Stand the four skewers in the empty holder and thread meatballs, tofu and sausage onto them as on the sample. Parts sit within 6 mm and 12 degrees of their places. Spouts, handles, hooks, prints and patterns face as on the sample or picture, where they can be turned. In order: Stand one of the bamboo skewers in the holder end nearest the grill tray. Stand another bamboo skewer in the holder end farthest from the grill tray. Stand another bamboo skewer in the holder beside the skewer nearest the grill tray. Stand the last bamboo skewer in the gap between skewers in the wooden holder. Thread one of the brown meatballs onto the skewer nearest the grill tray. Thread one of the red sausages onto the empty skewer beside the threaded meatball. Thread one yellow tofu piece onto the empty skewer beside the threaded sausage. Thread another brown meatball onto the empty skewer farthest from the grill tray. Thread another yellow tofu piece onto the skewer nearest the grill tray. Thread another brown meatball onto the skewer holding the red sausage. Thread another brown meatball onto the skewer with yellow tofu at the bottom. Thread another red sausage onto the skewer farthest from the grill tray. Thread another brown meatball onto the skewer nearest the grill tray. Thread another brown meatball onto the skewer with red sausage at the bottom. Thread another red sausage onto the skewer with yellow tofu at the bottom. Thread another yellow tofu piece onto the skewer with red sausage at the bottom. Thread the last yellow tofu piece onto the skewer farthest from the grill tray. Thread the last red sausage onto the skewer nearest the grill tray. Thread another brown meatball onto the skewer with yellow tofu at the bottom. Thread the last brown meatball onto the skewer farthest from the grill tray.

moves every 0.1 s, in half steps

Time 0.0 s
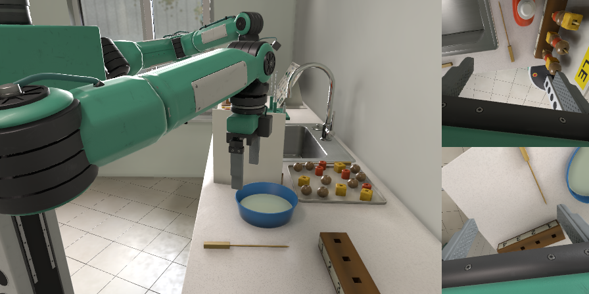C521 R512570389499600500534500594110e455526315 L524552515500600500466500406110e455518575

R496498499 L496498499
R496482499
R496454499
R496426499
R496408499e500434506
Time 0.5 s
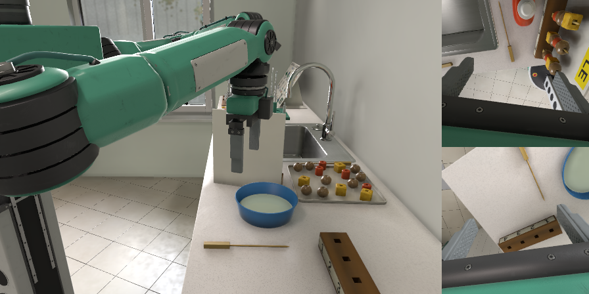C521 R512559389499600500534500594110e456521316 L524553515500600500466500406110e455518575

R496406499e501422511
R496420499e496432507
R496448499e498454508
R499478498e500482506
Re501494504
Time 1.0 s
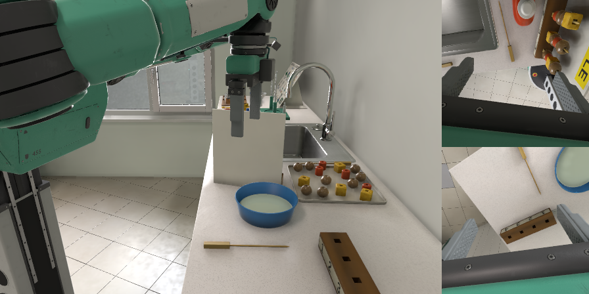C521 R512545389499600500534501594110e455507317 L524552515500600500466500406110e455518575

hold
hold
B501502503
B503506510
B505511520
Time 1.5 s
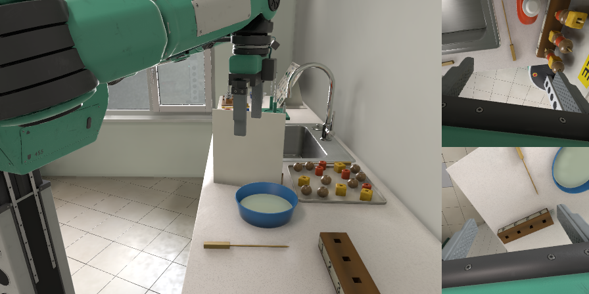C521 R514545392499600500532500595110e457506319 L523552518500600500468500405110e454518577

B507517531
B510523541
B512528550
B513533557
B514537564
